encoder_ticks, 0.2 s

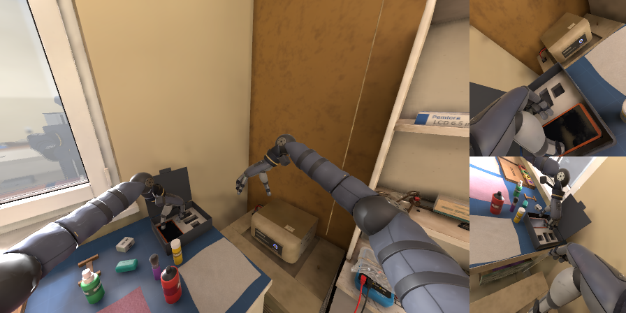R joints 91 33 -67 56 105 -85 -47, 656 -201 970, 0 0 -100, 31 95 0, 96, tips 15 -12 123, 21 106 124, 4 106 125, -13 107 122, -28 104 102. L joints 84 21 -77 51 92 -67 -30, 705 118 844, -3 10 -99, -56 82 10, 47, tips 16 0 124, 21 -62 125, 4 -62 125, -12 -90 122, -27 -92 108. Torso joints 552. Base. Camera 142 -19 1306, 93 -19 -33, -20 -98 0
3083,2428,1286,2688,3246,1080,1510,96,15,-12,123,21,106,124,4,106,125,-13,107,122,-28,104,102,3006,2286,1176,2629,3092,1287,1712,47,16,0,124,21,-62,125,4,-62,125,-12,-90,122,-27,-92,108,552,0,0,2048

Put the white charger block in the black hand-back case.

3082,2428,1286,2688,3246,1081,1510,96,15,-12,123,21,106,124,4,106,125,-13,107,122,-28,104,102,3064,2337,1137,2729,3066,1298,1831,47,15,0,124,21,-62,125,4,-62,125,-12,-90,122,-27,-92,108,552,0,0,2048
